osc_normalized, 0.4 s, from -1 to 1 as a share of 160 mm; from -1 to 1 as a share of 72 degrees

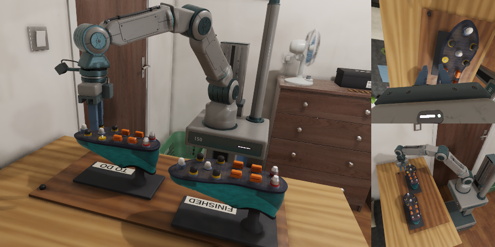R 623 -250 1057, 0 -1 -100, -96 -29 1, 28. Base. Camera 1203 183 1334, -89 -27 -36, -31 95 6

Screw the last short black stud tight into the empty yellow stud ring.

[0.194, -0.574, -0.265, -0.021, -0.023, 0.552, 0.49, 0.000, 0.000, 0.000]
